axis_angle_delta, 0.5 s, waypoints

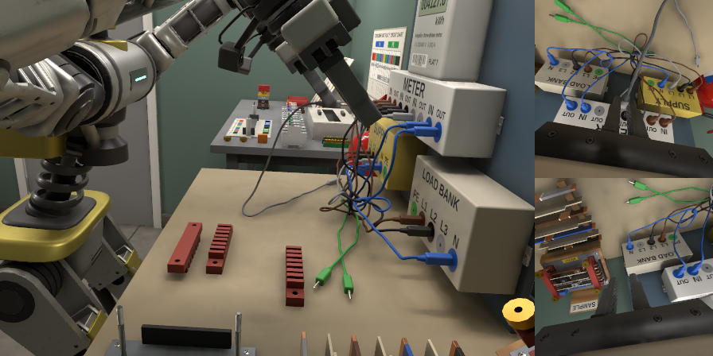R 432 -332 266, 64 -6 -77, 8 100 -1, 21. L 446 -51 242, 64 -6 -77, 10 100 0, 12. Base. Camera 306 -764 334, 5 95 -32, 100 -4 4

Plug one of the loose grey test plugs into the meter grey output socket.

right position: 0.0 0.0 0.0
left position: 7.9 -6.0 -1.0; rotation: -0.15 -0.15 0.98 1.1; gripper: 0.0
base: 0.0 0.0 0.0
